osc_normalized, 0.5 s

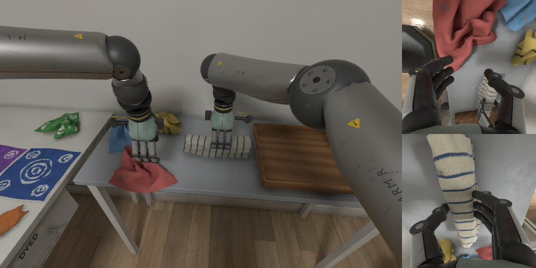R 666 -18 57, -1 -1 -100, -100 4 1, 44, tips 0 -47 145, 23 14 148, 0 14 148, -23 14 147. L 559 197 117, 18 0 -98, 98 -1 18, 59, tips 0 39 145, 23 -37 147, 0 -37 146, -23 -38 147. Base. Camera 140 9 550, 75 7 -66, 9 -100 0

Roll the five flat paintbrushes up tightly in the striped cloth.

[0.029, 0.006, -0.042, 0.001, -0.009, 0.029, 0.54, 0.000, -0.017, 0.002, 0.000, -0.038, -0.004, 0.000, -0.043, 0.000, 0.000, -0.032, -0.002, 0.001, 0.002, -0.001, 0.000, 0.000, 0.000, 0.05, 0.000, 0.000, 0.000, 0.000, 0.000, 0.000, 0.000, 0.000, 0.000, 0.000, 0.000, 0.000, 0.000, 0.000, 0.000]
